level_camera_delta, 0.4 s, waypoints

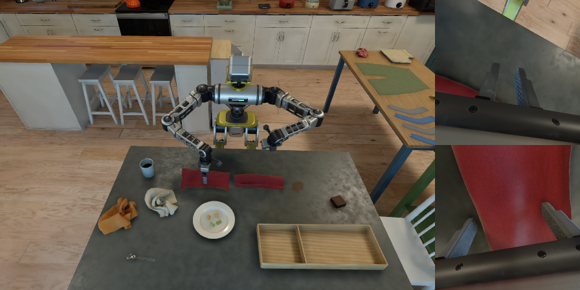R -77 1195 1022, 0 100 0, -12 0 -99, 100. L 285 1039 1097, -6 87 49, 98 -4 19, 26. Base. Camera 1210, -1 68 73, 100 1 0

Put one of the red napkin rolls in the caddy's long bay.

R500500500500500500497 L500500500 B500500500
